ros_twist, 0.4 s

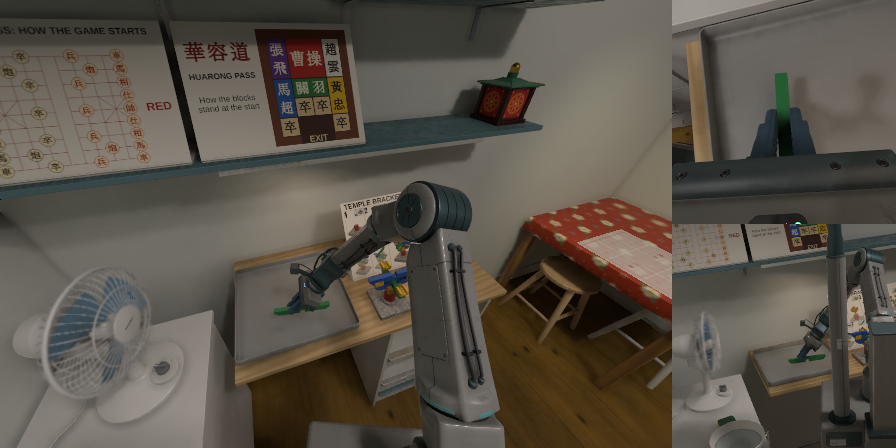R 462 323 65, -15 62 -77, 97 23 -1, 13. Base. Camera 11 156 745, 80 5 -60, 6 -100 0

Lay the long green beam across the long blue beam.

twist: {linear: {x: 0.055, y: -0.150, z: 0.128}, angular: {x: 0.00, y: 0.00, z: -0.70}}
gripper: {position: 0.008}
cmd_vel: {linear: {x: 0.000, y: 0.000}, angular: {z: 0.000}}
